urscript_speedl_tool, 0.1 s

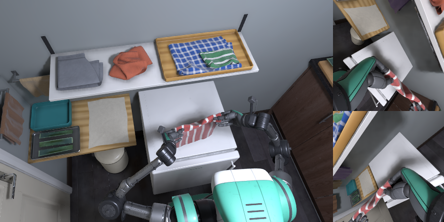R 284 1006 503, -94 35 -3, 22 67 71, 0, tips 15 39 125, 22 50 125, 4 49 126, -13 47 121, -28 49 109. L 106 1008 436, 73 34 59, 63 -68 -39, 0, tips 15 -39 125, 22 -51 126, 4 -48 126, -12 -47 122, -28 -49 109. Base. Camera 1360, 4 88 47, 100 -4 0

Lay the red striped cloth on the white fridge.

speedl(in_tool([-0.042, 0.051, -0.029, 0.13, -0.16, 0.02]), a=5) # right
rq_move(255) # right
set_thumb([0.000, 0.000, 0.000]) # right
set_index([0.000, 0.000, 0.000]) # right
set_middle([0.000, 0.000, 0.000]) # right
set_ring([0.000, 0.000, 0.000]) # right
set_little([0.000, 0.000, 0.000]) # right
speedl(in_tool([-0.063, 0.016, 0.045, 0.09, 0.05, -0.15]), a=5) # left
rq_move(255) # left
set_thumb([0.000, 0.000, 0.000]) # left
set_index([0.000, 0.000, 0.000]) # left
set_middle([0.000, 0.000, 0.000]) # left
set_ring([0.000, 0.000, 0.000]) # left
set_little([0.000, 0.000, 0.000]) # left
set_base([0.000, 0.000, 0.00])
